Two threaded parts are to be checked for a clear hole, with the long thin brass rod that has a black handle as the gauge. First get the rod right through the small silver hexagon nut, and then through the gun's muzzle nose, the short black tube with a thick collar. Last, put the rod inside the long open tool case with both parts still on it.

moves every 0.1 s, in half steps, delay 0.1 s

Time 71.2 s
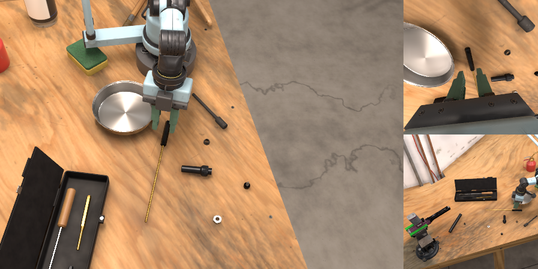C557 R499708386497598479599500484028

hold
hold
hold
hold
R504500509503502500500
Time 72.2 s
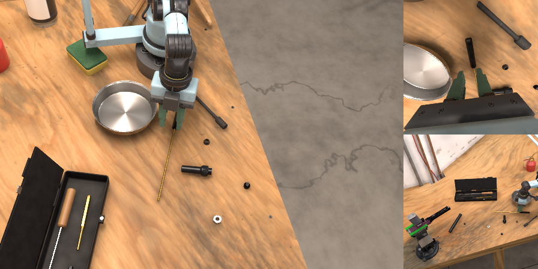C557 R504711394498599488599500485028

R508500514
R503500505
hold
hold
R503512505
R504526509
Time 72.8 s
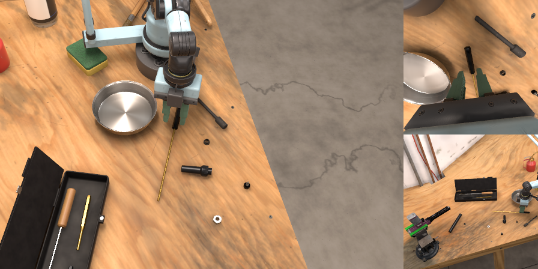C557 R505712395498599490599500484028

R504532509
R504528509500500500472
R503518505
hold
hold
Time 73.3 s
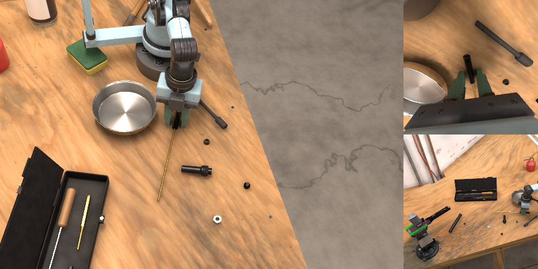C557 R506718397498599489599500485023

hold
hold
hold
hold
R500482500
R500464497502498499500
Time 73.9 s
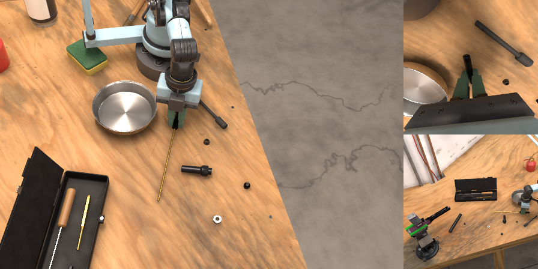C557 R506717397498599490599500484012

R501444492507492503500
R503430483513484505500
R504430470521472509500
R503440459531460513500
R503446449536452516500
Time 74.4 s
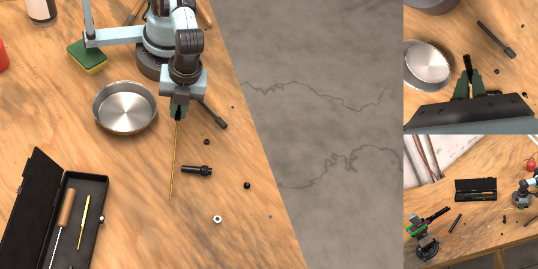C557 R506701392493600504600507504012

R504448446537450521500
R502448444532450524500
R501448446530450525500
R500448444528448526500
R498448442528448529500
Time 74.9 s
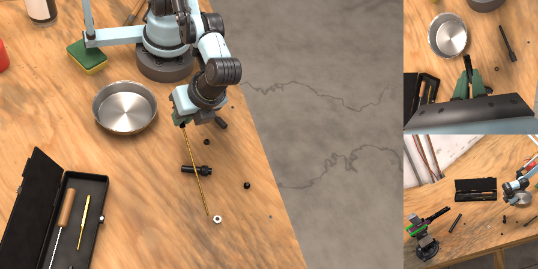C557 R507687378466591523585519550012

R498448442525446532500
R497448441522446531500
R496448439517446532500
R498448438515446531500
R501448438516446533500
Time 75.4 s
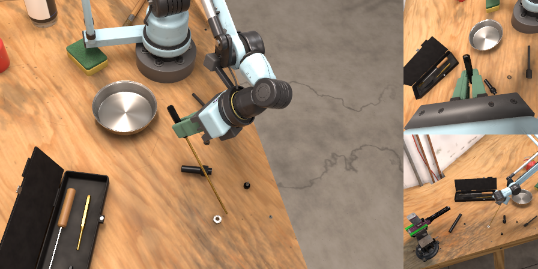C557 R506674363433573515545524586012

R503448439514446534500
R504448436511446536500
R504448436508446536500
R506464439507448531500
R510488449504456527500
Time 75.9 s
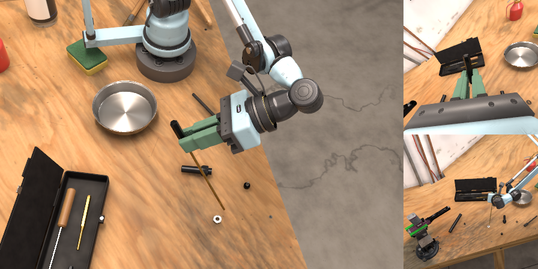C557 R507662348415551487499522598012

R511512463503470518500
R509528479501484509500
R505528494501494504500
hold
R500504500
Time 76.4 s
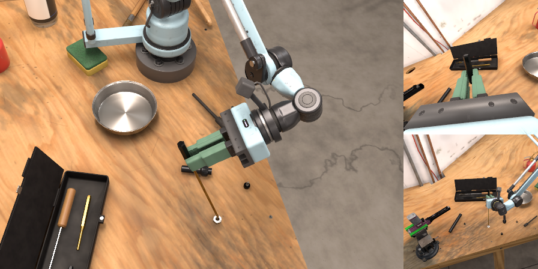C557 R509666341413541472478519596012

hold
hold
R502504499
R502506499
R502510499
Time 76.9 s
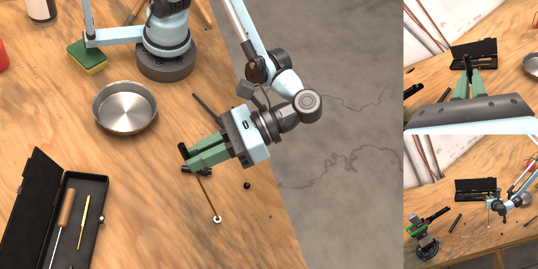C557 R510666341413542472478519596012

R502512499
R502514499
R500514500499500498500
R494512502498500494500
R485514506498500490500
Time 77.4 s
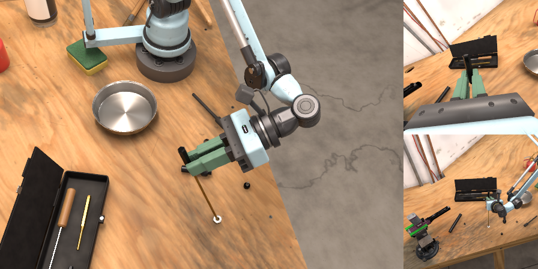C557 R510670341414542472478519596012

R468520510496500481500
R455528512493500473500
R447536515493500469500
R445542516490500465500
R445546516490500465500
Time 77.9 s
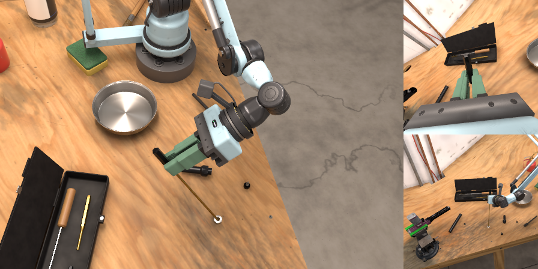C557 R498677344427560468485531594012

R445548516492500464500
R447552515492500464500
R449554514490500465500
R458558513489500464500
R468560510490500465500
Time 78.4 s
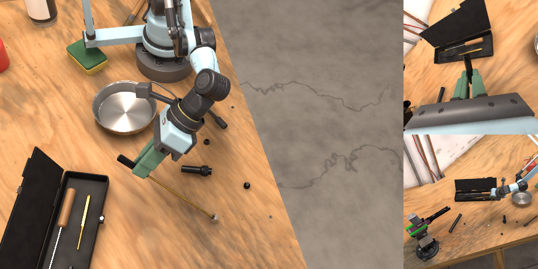C557 R486689347447576463495541591012

R477564506491500463500
R486566505492500464500
R494564502491500467500
R502560499491500470500
R512550496493500473500
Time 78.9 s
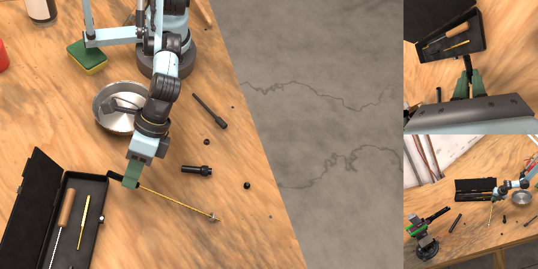C557 R482707348476586455511549587012

R523540494495500476500
R525522494494500477500
R525506494493500476500
R521492495492500471500
R518482495492500471500
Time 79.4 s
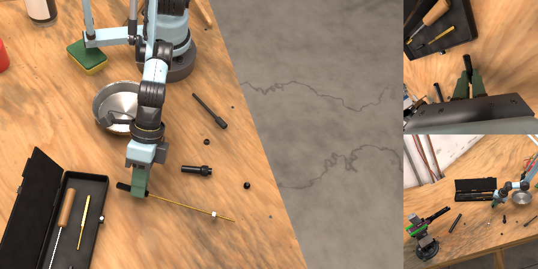C557 R488712347495586450522550584012

R512482496493500476500
R509488499496500483500
R503494498496500491500
hold
hold
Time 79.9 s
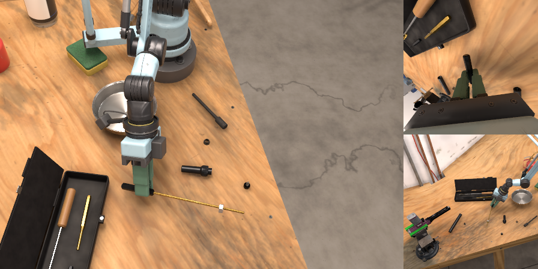C557 R490709346507584446529550582012

R493492505500498490500
R485484513502496479500
R470472524501494463500
R459460532500492448500
R440450543503486442500
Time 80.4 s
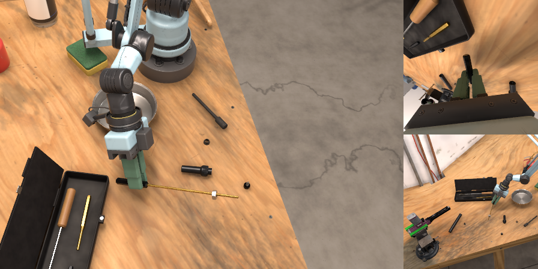C557 R486705350524581447535543583012

R423452554506480447500
R407478563515476477500
R398506567524476510500
R405530560530480540500
R417542549528486556500
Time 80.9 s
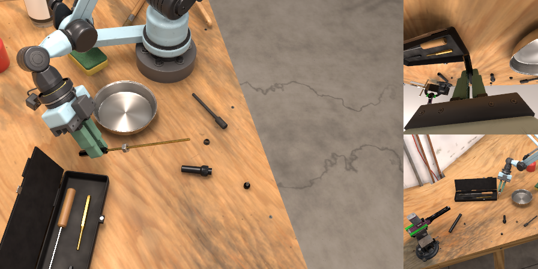C557 R462700366545583467525524594012

R430550540524490562500
R444552532522494558500
R471554518515496548500
R497550507507498534500
R517536500503500518500
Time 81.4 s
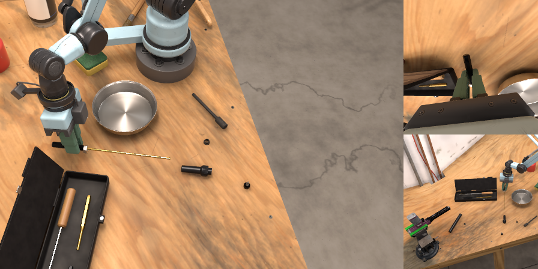C557 R451712372508598481511518598012

R525518497501500509500
R518506497
hold
hold
hold
R504498499
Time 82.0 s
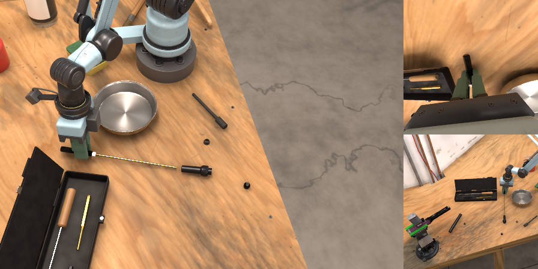C557 R455715372502598482510518598012

R509498499
R512498499
R512500499
R512500499
R513498498
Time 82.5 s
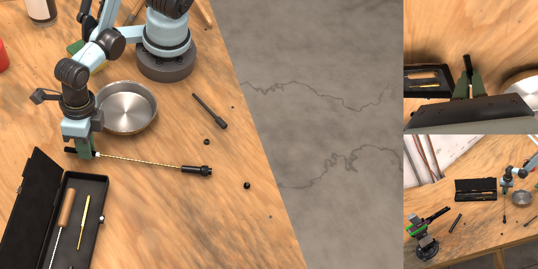C557 R457715372503598482510518598012

R518498497
R519498496
R520498498
R519498499
R512500499
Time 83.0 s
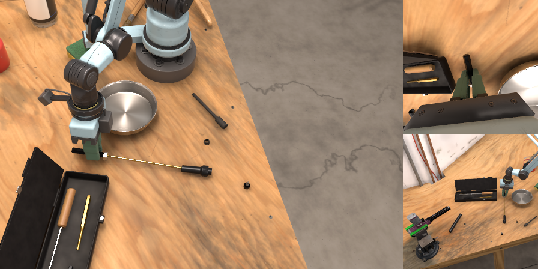C557 R461715371502598482510518598012

R504500499
hold
hold
hold
R516498498
R535496495
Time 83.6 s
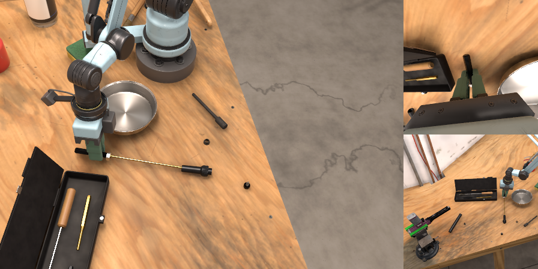C557 R463715371503598482510518598012

R554496494
R566498493
R577502492
R582504491
R584504490
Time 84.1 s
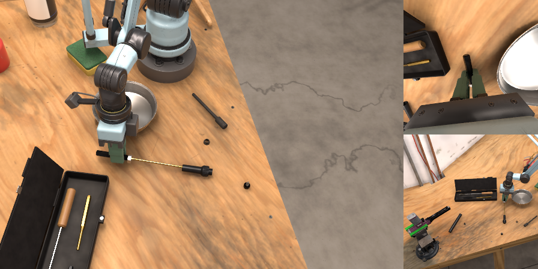C557 R479714369502598482510518598012

R584502490500500497500
R575496491499500496500
R560490492499500491500
R538476495498500484500
R518464497497500478500
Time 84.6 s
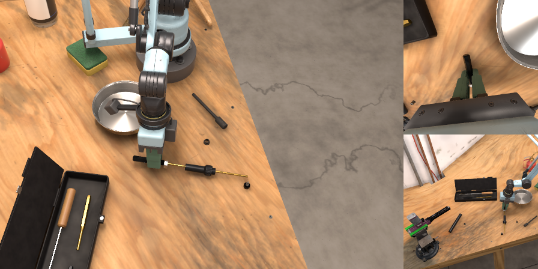C557 R497714367506598482511518598012

R506464498498500480500
R503474498498500484500
R502486499499500491500
hold
hold
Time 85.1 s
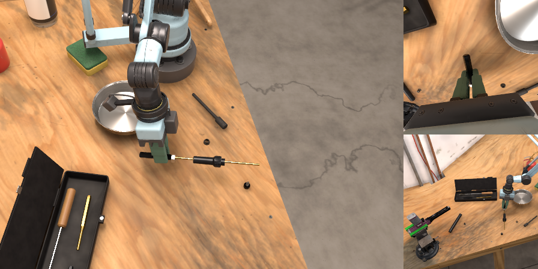C557 R499707367518596480513517598012

hold
R503494490500506493500
R508486480500514486500
R514474461498526477500
R518466446497534468500
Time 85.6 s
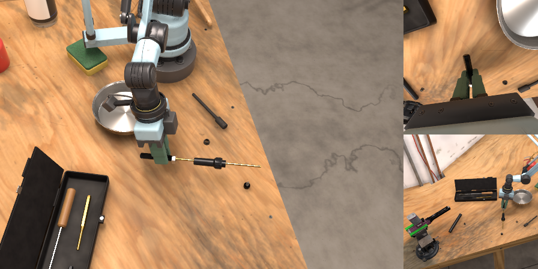C557 R500705364523595479521516596012

R514458434492542461500
R510456427490546461500
R497456423487550465500
R483460424486552470500
R458466427489556478500
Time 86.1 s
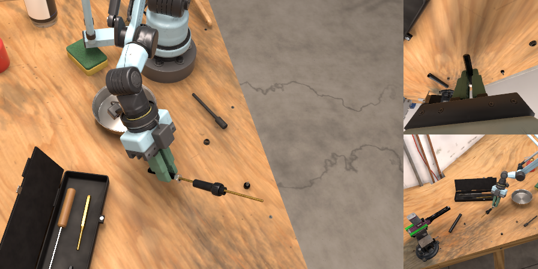C557 R501695346539583459561510579012

R436472430494560487500
R419482444501560494500
R408492460510560500500
R404502482520560503500
R408508501525556504500
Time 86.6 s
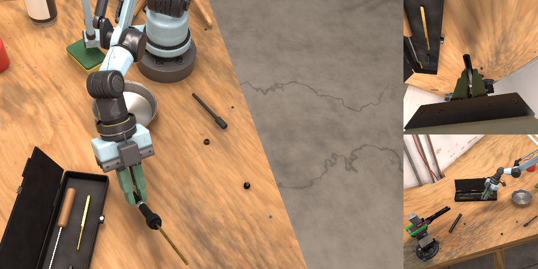C557 R485690332522580444591505542012

R412514518530554501500
R418520529534550500500
R430532532538544498500
R446540528539536497500
R469542519534520496500
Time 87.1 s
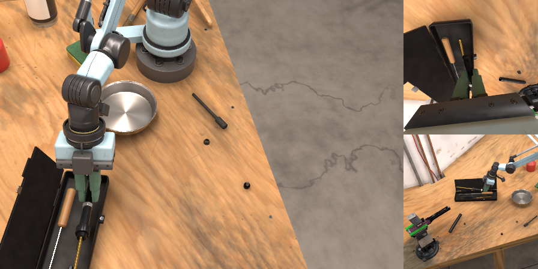C557 R463696337498594467600500495012

R488538511525508497500
R499524506
hold
hold
R500498500500500500500
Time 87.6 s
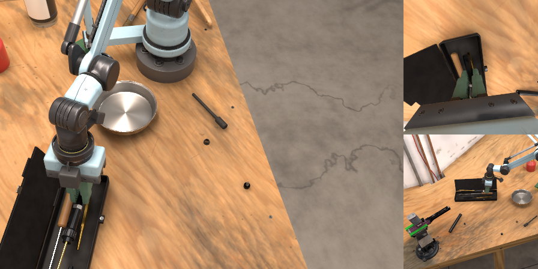C557 R460702339498598482599500488012

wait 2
R500510497503500500500
R499524496504500499500
R498536494507500500500
R498542494509500499500
R501540494
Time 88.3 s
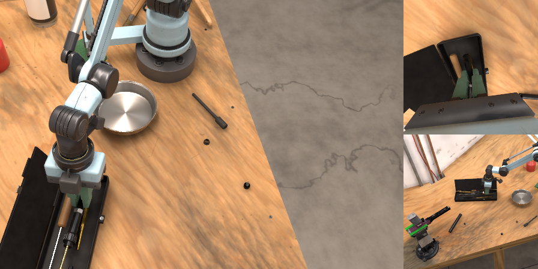C557 R460708338498599486599500488012

R502532499504500499500
R500522500
R500516500
R500510500
hold
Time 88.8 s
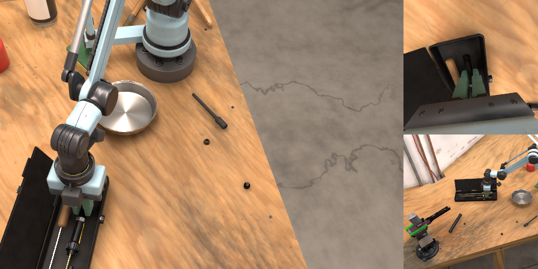C557 R460714338499599489599500488012

hold
R500502500500500500511
hold
hold
hold
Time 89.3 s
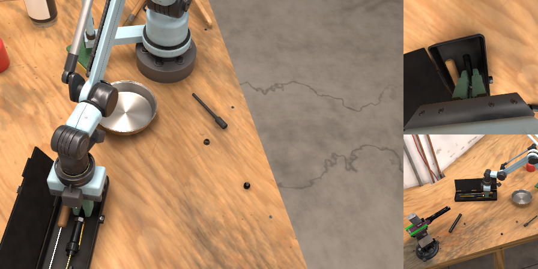C557 R460715338499599489599500488019

R500498500
R500482500
R500464500498500501500
R501442502494500502500
R502428503488498504500
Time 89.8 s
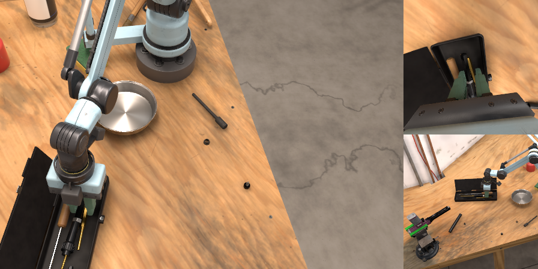C557 R460710338498599488599500488023

R504424512475498510500
R505428518462500515512
R508432521454500518500
R508436521452500519524
R508440521454502518500
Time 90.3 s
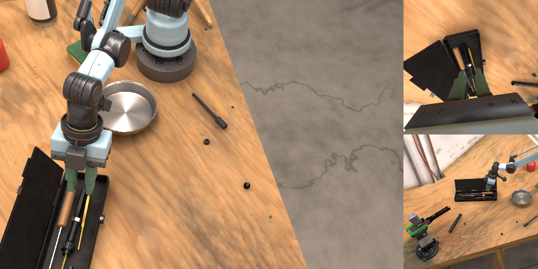C557 R461693341490593465599506488023

R507446520457504516523
R503458515468502510500
R502472510479502508500
R501486504
R501496502496500501500
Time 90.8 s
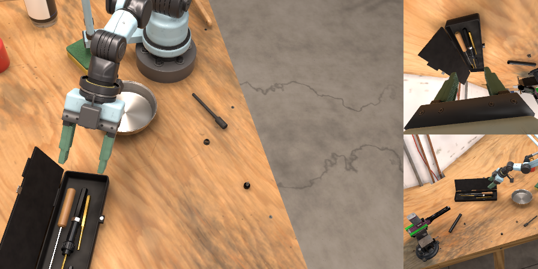C557 R462681346479575438598513483060

hold
hold
hold
hold
hold
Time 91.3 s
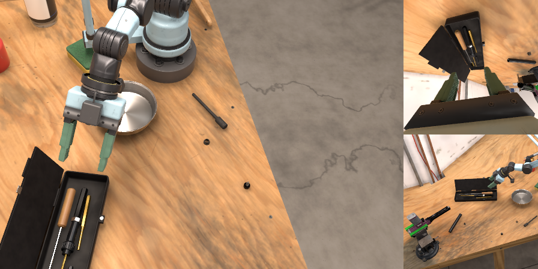C557 R462680346478574436598513482060

hold
hold
hold
hold
hold
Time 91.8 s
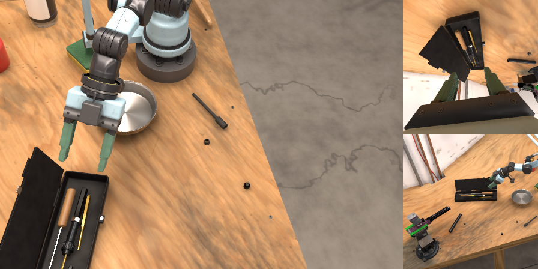C557 R462680346478574436598513482060

done
